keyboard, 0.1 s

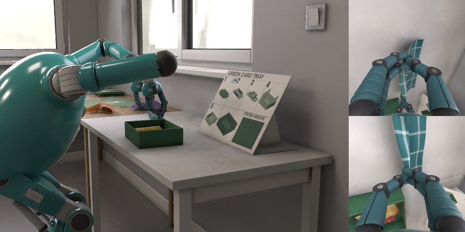R -67 286 1758, 28 95 12, 89 -30 35, 0, tips 0 -5 146, 12 1 145, -12 6 148. L -131 286 1927, 30 95 12, 88 -32 34, 0, tips 0 5 145, 12 -6 147, -12 -1 145. Base. Camera 365, 0 17 99, 100 1 0

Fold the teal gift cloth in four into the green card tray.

R> d5 r9 w2 k1 j1 L> d6 r9 w3 j1
